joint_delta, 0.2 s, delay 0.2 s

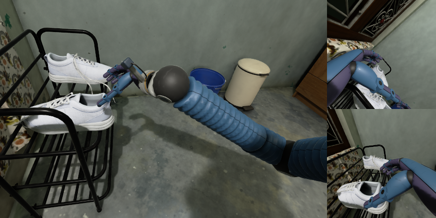R joints 21 38 -1 133 4 -67 100, 709 -369 591, 71 39 -58, 54 -83 11, 108, tips 15 -20 141, 23 103 142, 6 103 142, -11 104 138. L joints 60 16 -34 98 75 -32 61, 841 -116 728, -12 -99 7, -99 12 3, 116, tips 15 27 139, 23 -111 142, 6 -111 142, -11 -111 137. Torso joints 76. Camera 366 -54 905, 31 -70 -65, -87 -49 11

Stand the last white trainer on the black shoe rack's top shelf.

R454564607526605503490500t500500501i500500500m500500500r500500500 L500500500500500500501500
